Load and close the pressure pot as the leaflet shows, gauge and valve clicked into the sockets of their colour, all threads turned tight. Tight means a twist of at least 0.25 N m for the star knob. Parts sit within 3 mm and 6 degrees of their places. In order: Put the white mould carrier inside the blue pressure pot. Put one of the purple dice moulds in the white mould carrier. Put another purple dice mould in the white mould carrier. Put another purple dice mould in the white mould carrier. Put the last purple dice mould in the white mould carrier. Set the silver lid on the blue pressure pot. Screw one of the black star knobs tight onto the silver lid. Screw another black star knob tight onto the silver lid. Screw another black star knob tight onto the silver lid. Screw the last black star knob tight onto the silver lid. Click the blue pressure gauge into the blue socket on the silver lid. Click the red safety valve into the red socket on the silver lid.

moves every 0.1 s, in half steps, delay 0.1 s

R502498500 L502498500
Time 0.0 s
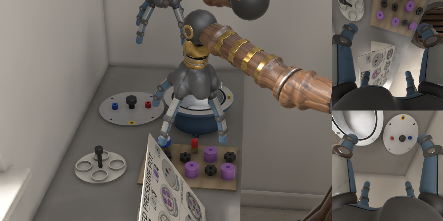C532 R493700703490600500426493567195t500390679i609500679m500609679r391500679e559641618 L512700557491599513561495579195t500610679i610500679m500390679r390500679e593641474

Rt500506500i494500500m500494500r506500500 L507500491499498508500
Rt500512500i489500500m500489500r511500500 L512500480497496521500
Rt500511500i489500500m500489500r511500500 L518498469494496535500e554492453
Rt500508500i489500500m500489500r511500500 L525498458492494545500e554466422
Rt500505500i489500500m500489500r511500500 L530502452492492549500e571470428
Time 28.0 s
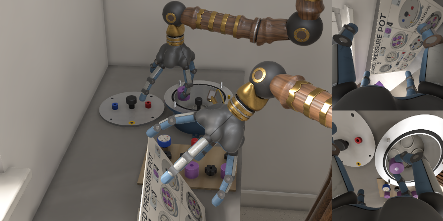C532 R505743671500600501559500419163t500358658i541500679m500541680r359500660e603670635 L508700506436576494536536586195t500610679i610500679m500390679r390500679e622638432

R502560502
R502554500
R502540500
R502526500
R502518502
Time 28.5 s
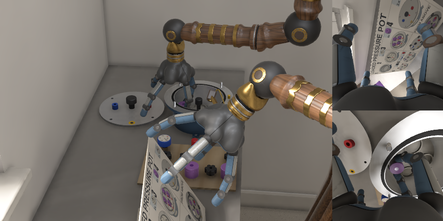C532 R505758671500600501559500419163t500358658i541500679m500541680r359500660e601670634 L508700506436576494536536586195t500610679i610500679m500390679r390500679e622638432

R502514502
R502508500
R502502500
hold
hold
Ri504500499m500504499
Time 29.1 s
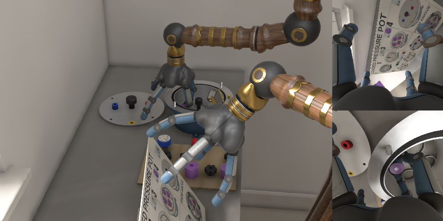C532 R505760672500600501559501419162t500358658i541500680m500540680r359500660e601670634 L508700506436576494536536586195t500610679i610500679m500390679r390500679e622638432

hold
Ri504500499
Ri505500500m500505500
Ri506500500m500506500
Ri506500500m500506500
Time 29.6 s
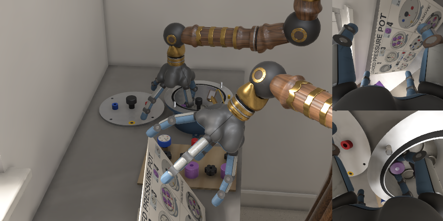C532 R505760671500600501559501419169t500358658i548500679m500547679r359500660e601670634 L508700506436576494536536586195t500610679i610500679m500390679r390500679e622638432

Rm500505500
hold
Rm500502500
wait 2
R500476500
R500452500
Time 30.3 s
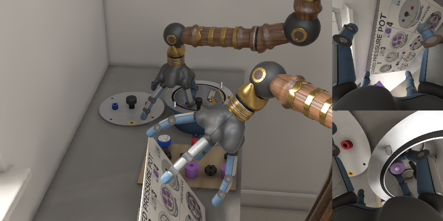C532 R505760671500600501559500419174t500358658i552500679m500552679r359500660e601670634 L508700506436576494536536586195t500610679i610500679m500390679r390500679e622638432

R502430502
R503416496
R504414471500504502500
R505426445501510506500
R507454429505512522500e576494510
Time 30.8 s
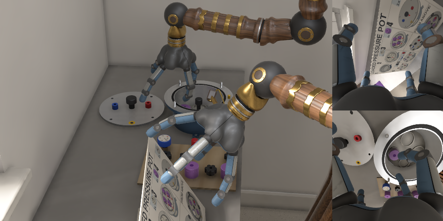C532 R505739667498600502557503418174t500358658i552500679m500552679r359500660e605669635 L508700506436576494536536586195t500610679i610500679m500390679r390500679e622638432

R510482420507514537500e612486512
R513494416504514546500e628478510
R513496418499512553500e630468505
R512496420495512557500
R511498416491510552500
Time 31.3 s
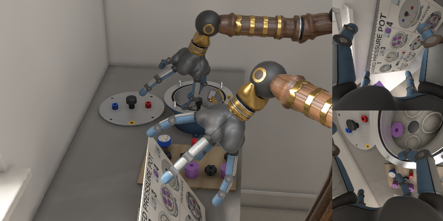C532 R507734644457590508537526411174t500358658i552500679m500552679r359500660e641662638 L509700506436576494536536586195t500610679i610500679m500390679r390500679e622638432

R511504402481510537500
R507512396473512512500
R502520405477512479500
R499524415482510454500
R497526418487510445500
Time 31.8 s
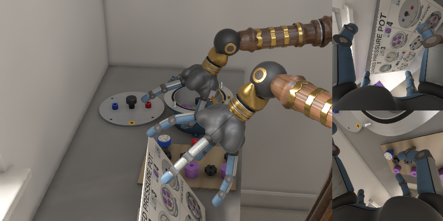C532 R508738618459591498526510404174t500358658i552500679m500552679r359500660e640663634 L508700506436576494536536586195t500610679i610500679m500390679r390500679e622638432

R499526413494514440500
R501526413500516441500
R501524417503514457500
R504526425503512475500
R506530451501508490500
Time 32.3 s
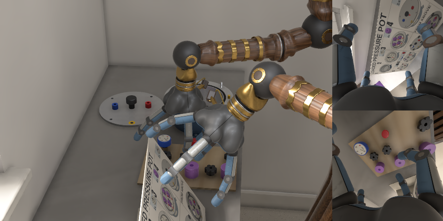C532 R509745597497600500515501401174t500358658i552500679m500552679r360500660e613669628 L508700506436576494536536586195t500610679i610500679m500390679r390500679e622638432

R503530477499504496500
R501520494
hold
hold
hold
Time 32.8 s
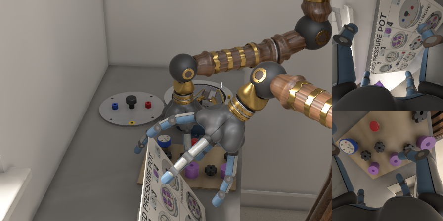C532 R510750592500600501512501401174t500358658i552500679m500552679r360500660e607670627 L508700506436576494536536586195t500610679i610500679m500390679r390500679e622638432

R502514502
R502532502
R502540502498500500500
R502540502
R502534504
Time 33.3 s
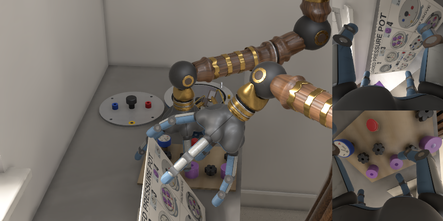C532 R510759592500600500512500401174t500358658i552500679m500552679r360500660e606670627 L508700506436576494536536586195t500610679i610500679m500390679r390500679e622638432

R502526502
R500514502
hold
hold
hold
Ri496500501m500496501
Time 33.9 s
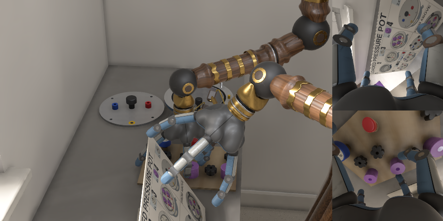C532 R510762592500600500512500401174t500358658i552500679m500552679r360500660e606670627 L508700506436576494536536586195t500610679i610500679m500390679r390500679e622638432

hold
Ri496500501m500495500
Ri495500500m500494499
Ri494500499m500494499
Ri494500500m500494500
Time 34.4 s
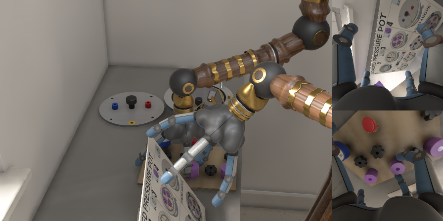C532 R510762592500600500512500401167t500358658i545500679m500545679r360500660e606670627 L508700506436576494536536586195t500610679i610500679m500390679r390500679e622638432

Ri494500499m500495500
Rm500496500
Ri494501499m500494499
Ri494502499m501493498
Ri494503499m502493498
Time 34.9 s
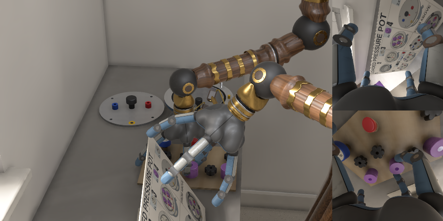C532 R510762592500600500512500401162t500358658i540499679m498540679r360500660e606670627 L508700506436576494536536586195t500610679i610500679m500390679r390500679e622638432

Ri494504498m504494498
R502494502i494505498m506494498
R502476502i494506498m506495498
R503456506
R505436524500506500500
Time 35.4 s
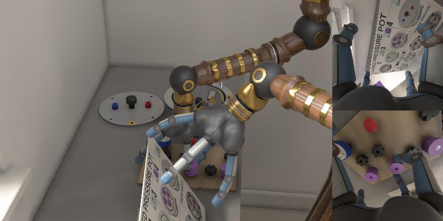C532 R510757592500600500512500401162t500358658i540500679m499540679r360500660e607670627 L508700506436576494536536586195t500610679i610500679m500390679r390500679e622638432

R510426543500514500500
R515430569500522500500
R520442592500528500500
R520458606500530498500
R523470612500532498500
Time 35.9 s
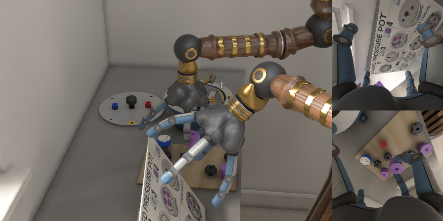C532 R513741609499600500494500400162t500358658i540500679m500540679r360500660e615669629 L508700506436576495536536586195t500610679i610500679m500390679r390500679e622638432

R523478612500534498500e525496493
R523480612502536500500
R521478614502536500500
R523478612500534500500
R523480612500534500500
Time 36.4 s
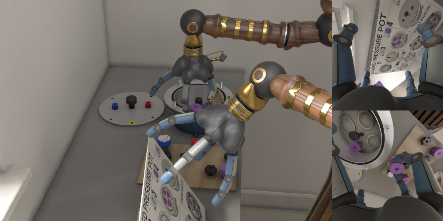C532 R519735640499600499462499408162t500358658i540500679m500540679r360500660e622668628 L508700506436576494536536586195t500610679i610500679m500390679r390500679e622638432

R523480612502534500500
R523478612502534498500
R522478610502534498500
R522482610502534500500
R522490608502532500500
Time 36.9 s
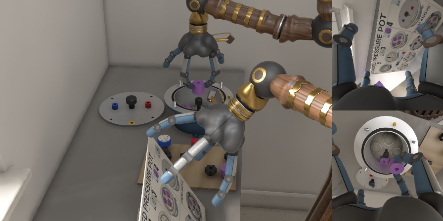C532 R524729670500600499434499425162t500358658i540500679m500540679r360500660e620668628 L508700506436576494536536586195t500610679i610500679m500390679r390500679e622638432

R518508592502528500500
R513528571502522500500
R509538541502512500500
R504538514
R502522500
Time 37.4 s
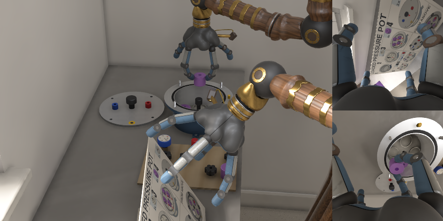C532 R528735690500600499420499439162t500358658i540500679m500540679r360500660e612669629 L508700506436576494536536586195t500610679i610500679m500390679r390500679e622638432

R502506498
hold
hold
R502518498
R501538494500502500500
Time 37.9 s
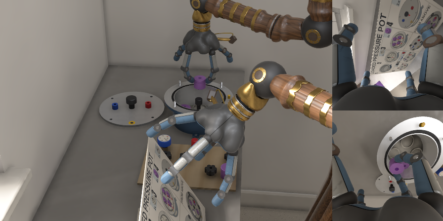C532 R528737689500600500421500439162t500358658i540500679m500540679r360500660e613669629 L508700506436576494536536586195t500610679i610500679m500390679r390500679e622638432

R501554494
R502560498
R502560500
R502554500
R502540500
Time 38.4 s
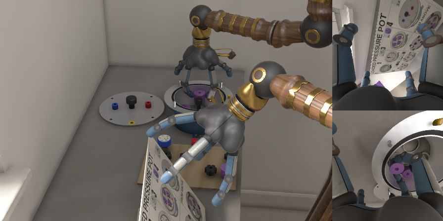C532 R528753688500600500420500440162t500358658i540500679m500540679r360500660e612669629 L508700506436576494536536586195t500610679i610500679m500390679r390500679e622638432

R502528500
R502520500
R502516500
hold
hold
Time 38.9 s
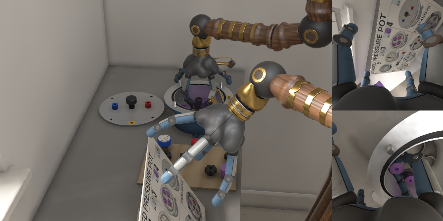C532 R527760688500600500420500440162t500358658i540500679m500540679r360500660e611669629 L508700506436576494536536586195t500610679i610500679m500390679r390500679e622638432

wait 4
R504502499
hold
hold
Ri504500499m500504499
hold
hold
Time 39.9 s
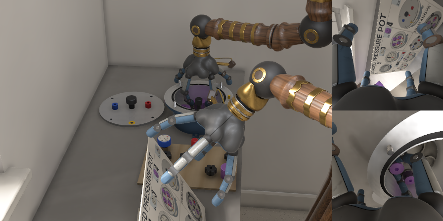C532 R528760688500600500420500440163t500358658i540500679m499541679r360500660e611669629 L508700506436576494536536586195t500610679i610500679m500390679r390500679e622638432

Ri505500500m501505500
Ri506500501m501506501
Ri506500501m500507501
Ri506500500
Ri505500500m500503500
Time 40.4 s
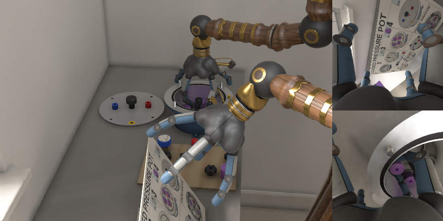C532 R528760688500600500420500440172t500358658i548500679m500550679r360500660e611669629 L508700506436576494536536586195t500610679i610500679m500390679r390500679e622638432

Ri503500500
hold
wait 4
Re501500510
hold
Re504500512
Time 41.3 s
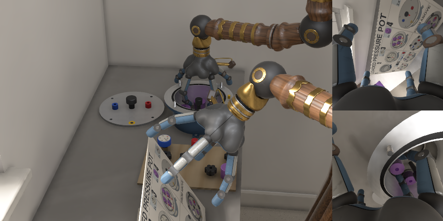C532 R528760688500600500420500440174t500358658i552500679m500552679r360500660e612669630 L508700506436576494536536586195t500610679i610500679m500390679r390500679e622638432

hold
Re504500512
R500496502
R500478500e507500509
R502456500
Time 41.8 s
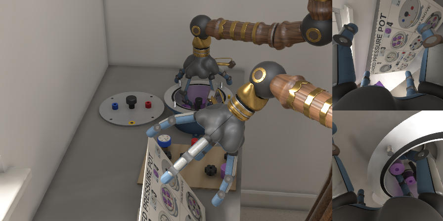C532 R528760688500600500420500440174t500358658i552500679m500552679r360500660e613669632 L508700506436576494536536586195t500610679i610500679m500390679r390500679e622638432

R502432500
R504412499
R506406481498508500500
R511410458498518498500e531494504
R517440427500528498500e549492502
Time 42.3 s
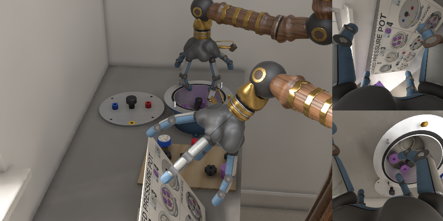C532 R528741686499600500419499442174t500358658i552500679m500552679r360500660e618669633 L508700506436576494536536586195t500610679i610500679m500390679r390500679e622638432

R521476400500538500500
R526502388498544500500
R525512386496546501500
R525518386496544501500
R525520386498544500500
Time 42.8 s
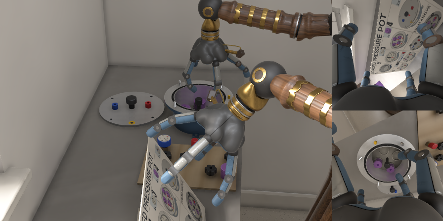C532 R534734661499600501403500474174t500358658i552500679m500552679r360500660e634665631 L508700506436576494536536586195t500610679i610500679m500390679r390500679e622638432

R525520386498544500500e538486499
R526518388498544498500e533488502
R526518388496544501500e525490489
R526518388496544501500e521492489
R526518390498544500500e515494490
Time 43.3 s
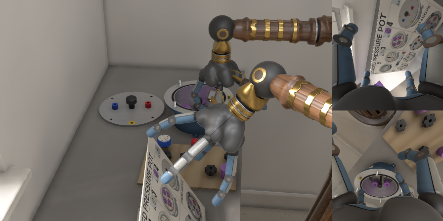C532 R540739630500600501401500517174t500358658i552500679m500552679r360500660e645662629 L508700506436576494536536586195t500610679i610500679m500390679r390500679e622638432

R524518390498544500500e509496493
R524518388498542500500e502498500
R526518390498542500500e497502504
R524516402498540500500e489504507
R519516417498534500500e483508510
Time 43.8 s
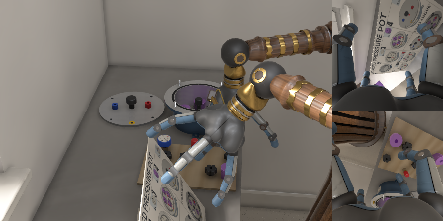C532 R547744599500600501417499556174t500358658i552500679m500552679r360500660e646661628 L508700506436576494536536586195t500610679i610500679m500390679r390500679e622638432

R513520442496524501500e485506508
R510524466496512501500
R504516485498504500500
R502506498498502500500
hold
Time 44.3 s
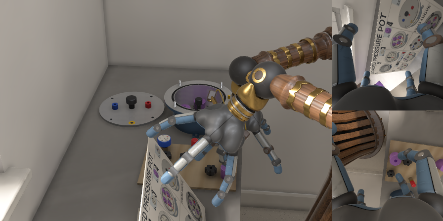C532 R551750584500600501430499571174t500358658i552500679m500552679r360500660e643662629 L508700506436576494536536586195t500610679i610500679m500390679r390500679e622638432

hold
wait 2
R501498504
hold
R501500504
R501500504
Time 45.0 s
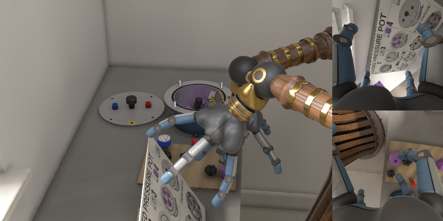C532 R551750584500600500430500572174t500358658i552500679m500552679r360500660e643662629 L508700506436576494536536586195t500610679i610500679m500390679r390500679e622638432

hold
hold
R502516502
R502534504
R501542504
R501542504
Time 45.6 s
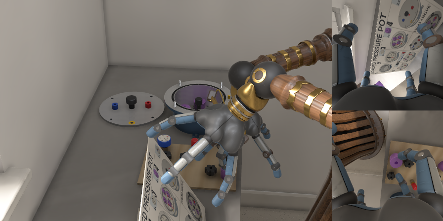C532 R551756585500600500430500572174t500358658i552500679m500552679r360500660e642662629 L508700506436576494536536586195t500610679i610500679m500390679r390500679e622638432

R502536502
R502528502
R502514502
hold
hold
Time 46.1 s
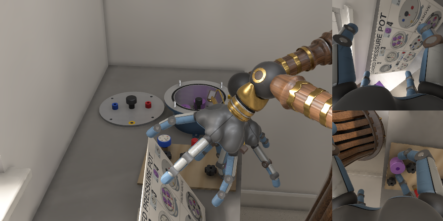C532 R551762585500600500430500572174t500358658i552500679m500552679r360500660e641663628 L508700506436576494536536586195t500610679i610500679m500390679r390500679e622638432

hold
Ri496500501m500496501
hold
Ri496500501m500496501
Ri495500500m500494500
Ri494500499m500494499
Ri494500499m500493499
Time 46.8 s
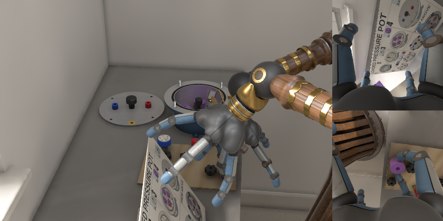C532 R551762585500600500430500572169t500358658i547500680m500547680r360500660e641663628 L508700506436576494536536586195t500610679i610500679m500390679r390500679e622638432

Ri494500499
Ri494500499m501496499
Ri495501499m502495499
Ri495503500m502494499
Ri495504500m503494499
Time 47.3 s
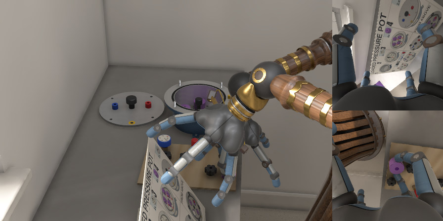C532 R551762585500600500430500572163t500358658i541499679m499541679r360500660e641663628 L508700506436576494536536586195t500610679i610500679m500390679r390500679e622638432

Ri495505499m504494498
R502496502i494506498m505494498
R501478504m506493497
R500458512
R500444534
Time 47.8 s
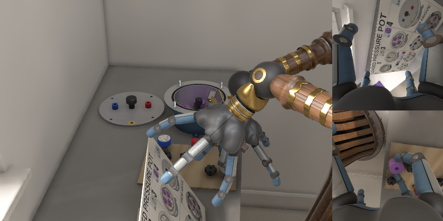C532 R551760585500600500430500571162t500358658i541500680m499540679r360500660e642663628 L508700506436576494536536586195t500610679i610500679m500390679r390500679e622638432

R500438559
R495442585502502500500
R495450601502504500500
R494454608500506500500
R494456608
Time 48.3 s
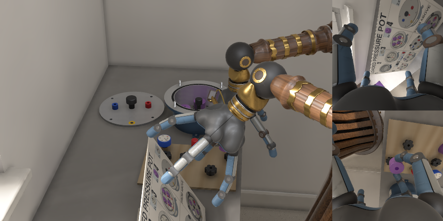C532 R550745602500600500431500572162t500358658i541500680m500540679r360500660e649660630 L508700506436576495536536586195t500610679i610500679m500390679r390500679e622638432

R494458608502504500500
R496458607502504500500
R494458610502504500500
R494458610502504500500
R494458608502504500500
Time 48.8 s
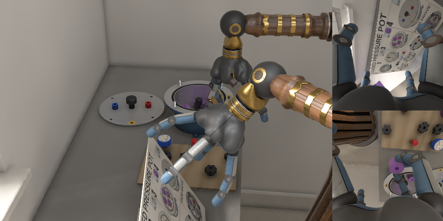C532 R547733632500600499434500575162t500358658i541500680m500540679r360500660e652658630 L508700506436576495536536586195t500610679i610500679m500390679r390500679e622638432

R496462607502504500500
R496474605502506500500
R495492600e467514510
R495526573
R498554545502502500500
